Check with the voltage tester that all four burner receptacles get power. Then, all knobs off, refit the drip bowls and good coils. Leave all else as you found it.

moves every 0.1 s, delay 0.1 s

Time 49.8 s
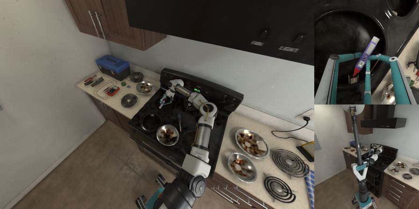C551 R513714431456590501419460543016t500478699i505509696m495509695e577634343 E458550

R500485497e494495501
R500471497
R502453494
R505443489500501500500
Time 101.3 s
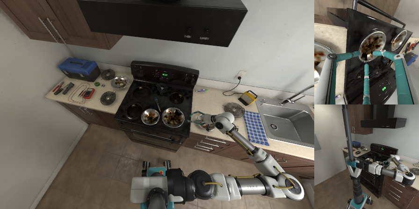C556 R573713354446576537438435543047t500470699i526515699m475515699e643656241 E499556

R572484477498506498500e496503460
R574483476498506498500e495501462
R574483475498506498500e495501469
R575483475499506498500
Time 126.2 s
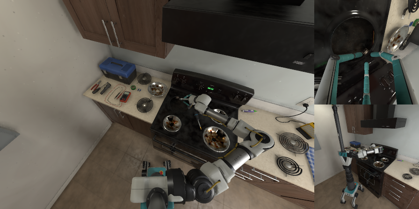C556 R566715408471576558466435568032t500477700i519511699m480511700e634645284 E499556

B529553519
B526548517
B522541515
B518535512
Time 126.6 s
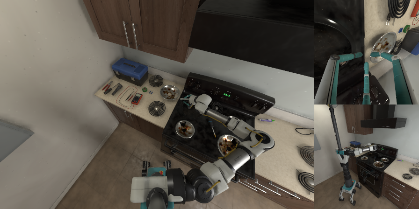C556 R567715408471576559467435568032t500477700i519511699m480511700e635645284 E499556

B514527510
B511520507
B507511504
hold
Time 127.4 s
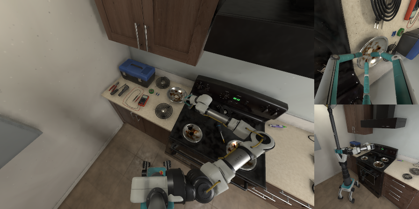C556 R567715409471575559467434568032t500477700i519511699m480511700e631645286 E499556

hold
hold
hold
hold
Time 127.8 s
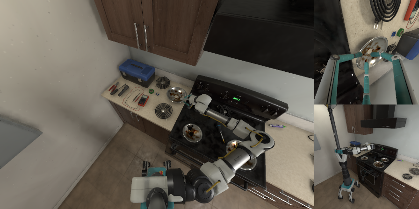C556 R566715409471576559467435568032t500477700i519511699m480511700e631645287 E499556

hold
E496500
E477500
E446500
E411500
E380500
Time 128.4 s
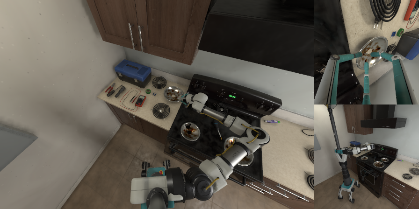C556 R553715413467576556462435565032t500477700i519511699m480511700e627645296 E495556

E361500
E355500
E363500
E385500
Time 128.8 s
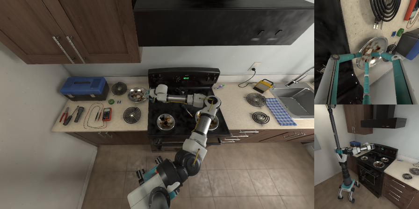C556 R456715416443576532434435537032t500477700i519511699m480511700e579645352 E465556

E418500
hold
hold
hold
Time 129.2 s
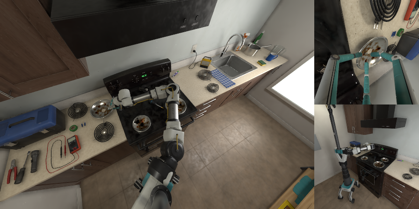C556 R387715384435576507425435508032t500477700i519511699m480511700e525645374 E441556

hold
hold
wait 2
R495496493499506498500t500495500i505503500m496503500
R488493487498514496500t500491500i508505500m492505500
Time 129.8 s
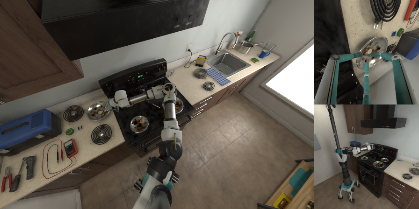C556 R384715382435576505425435506032t500477700i519511699m480511700e522645374 E440556

R478489478496525493500
R470486471495534491500
R462483465495542490500e419470483
R457482462496548491500e404467471
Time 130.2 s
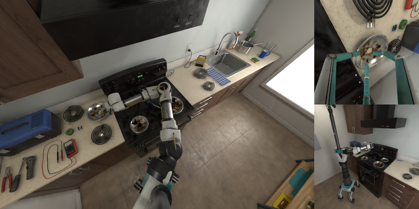C556 R378713377443580516424441527050t500469700i527516699m473516700e510641373 E440556

R455481461499552493500e396469458
R455482460502553496500e393477445
R455482460505553498500e396485433
R456483461508552501500
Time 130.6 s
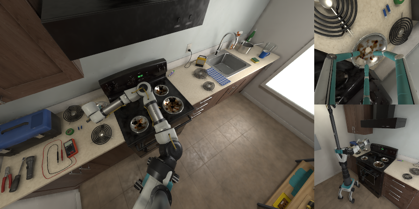C556 R367708368464586537443448564051t500469700i527516699m473516700e475630361 E440556

R461490468509546502500
R468497477510538503500
R481507492507524503500
R492511504
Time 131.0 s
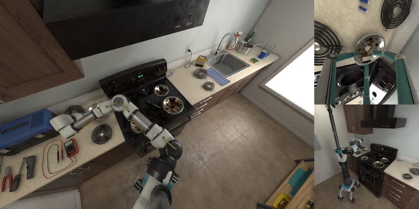C556 R353704358496581558492442581051t500469700i527516699m473516700e445631336 E440556

R500512510
R502509509
hold
hold
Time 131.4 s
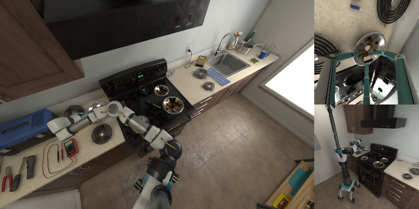C556 R352707360501579561501439579051t500469700i527516699m473516700e441636333 E440556

hold
hold
hold
R501509497e496504497
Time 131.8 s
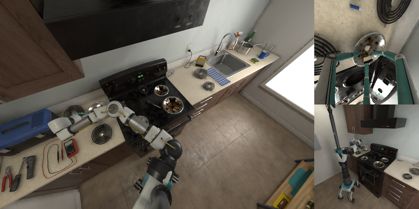C556 R351708360500579561501439579051t500469700i527516699m473516700e441636332 E440556

R502520496
R503536495
R503546495500501500500
R504548502
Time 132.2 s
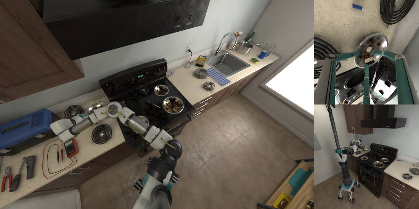C556 R352712360501579562501438579051t500469700i527516699m473516700e440638332 E440556

R502542509t500503500i498499500m502498500e496526501
R502530513t500505500i496498500m504497500e497517501
R502520512t500505500i496498500m504497500e499514502
R501510507t500504500i496498500m504498500e499509501
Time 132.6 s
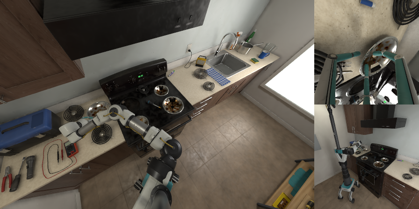C556 R353729362502579561502439579045t500472700i525515699m475514700e439647333 E440556

Rt500505499i495497499m506497499
Rt500501500i499499500m502499500
Rt500504499i496497499m505498499
Rt500509498i490494497m510494497
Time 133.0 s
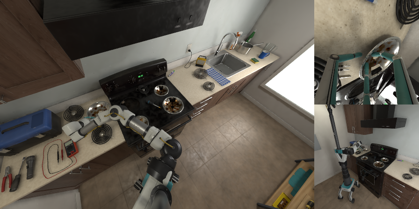C556 R353732364501579561502439579034t500477699i520512699m480511699e439648333 E440556

R501499499t500504501i497499501m503498501
Rt500502502i499500502m501499502
Rt500502501i499500502m501500502
Rt500506500i496498500m504498500
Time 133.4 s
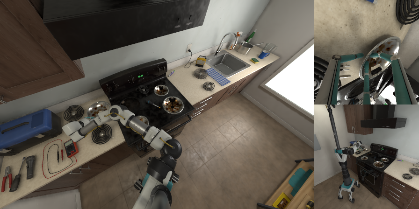C556 R353732364501579561502439579023t500482700i516509699m485509700e439648334 E440556

Rt500506500i496497500m505497500
Rt500505500i496497500m505497500
Rt500506500i496497500m505497500
Rt500506500i496497500m505497500
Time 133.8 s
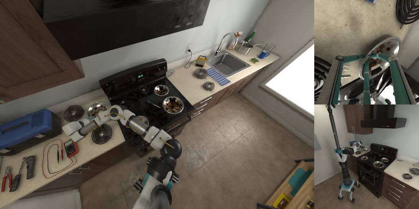C556 R353732364501579561502439579011t500490700i511507700m490506700e439648334 E440556

Rt500501500i495497500m501499500
hold
Ri494496499
Rt500507498i495496498m507496498
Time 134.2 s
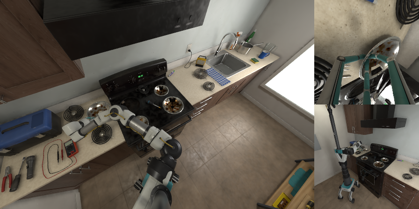C556 R353732364501579561502439579005t500491700i507505700m492505700e439648334 E440556

Rt500513495i488492494m514491494
Rt500518493i481487490m520487490
R500497498t500518493i480486489m520487490
R500490498
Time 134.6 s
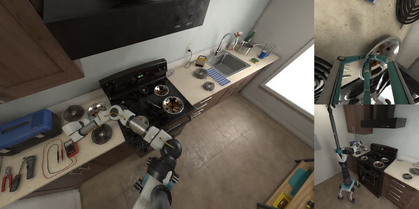C556 R353732364501579561502439579000t500493699i504504699m495504699e439648334 E440556

R500481498t500517493
R501467499i482487490
R501457499
R501451499e502477498
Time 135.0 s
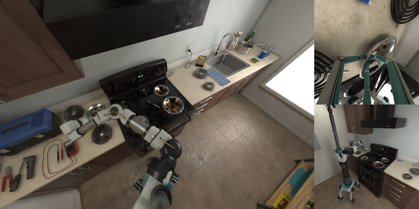C556 R353727364501579561502439579000t500494699i504505699m495504699e440646334 E440556

R500451498e503475496
R501458498501500499500
R501468498
R501481498
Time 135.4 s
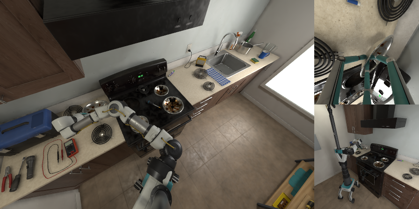C556 R353710364501579561501439579000t500494699i504505699m496505699e442637334 E440556

hold
Rm520486490
hold
hold
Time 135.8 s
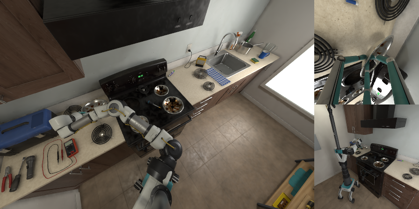C556 R353707364502579561501439579000t500494699i504505699m496505699e442635333 E440556

R511494498499496499500
R524489497497491498500
R544480498494483497500
R560475499491477496500e569470557
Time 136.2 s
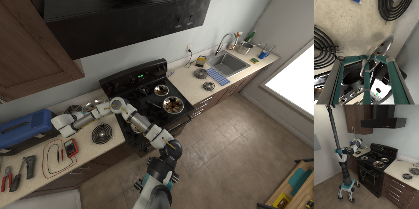C556 R356706364500580560497440580000t500494699i504505699m496505699e446633337 E440556

R572474503490471495500e587474562
R579475507489466495500e600482560
R581480513489462495500
R581483520490460496500
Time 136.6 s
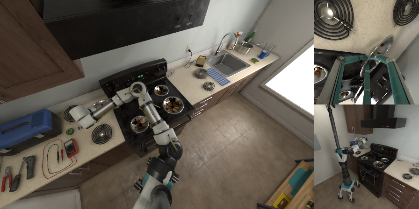C556 R376699364486586549469449580000t500494699i504505699m496505699e473623357 E440556

R580489527491459498500
R578494533493458500500
R575499539494457502500
R572503544496457504500
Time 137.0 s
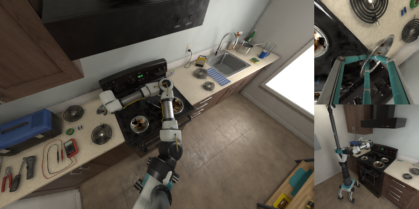C556 R402695370469591528432458561000t500494699i504505699m496505699e514631371 E440556

R567508549497458507500
R563513553499459509500
R558518557500460511500
R553521560502462512500
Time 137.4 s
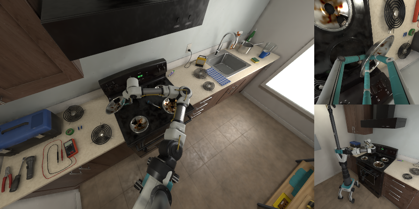C556 R427698387452588501414453518000t500494699i504505699m496505699e547649370 E440556

R547526564503464513500
R540530564503468514500
R532535558503473512500
R523538546503479510500
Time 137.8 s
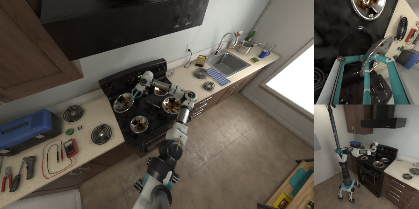C556 R442708408443580481422440482000t500494699i504505699m496505699e557656366 E440556

R513535528503487506500
R506529512e486496505
R502519501501499501500
R501511497
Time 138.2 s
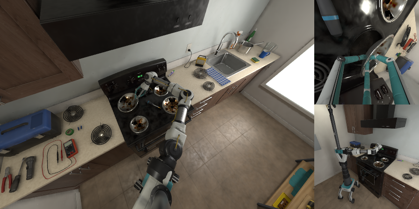C556 R446719417441576474430435470000t500494699i504505699m496505699e552655367 E440556

R501505497
hold
hold
hold
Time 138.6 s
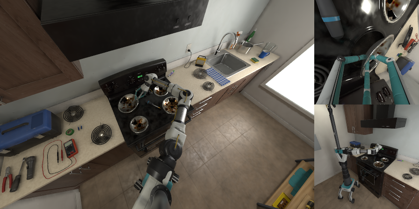C556 R446723417440576474430435470000t500494699i504505699m496505699e552656368 E440556

R501498498500500501500
hold
R500504498500499501500
R498514498
R498525499499498501500
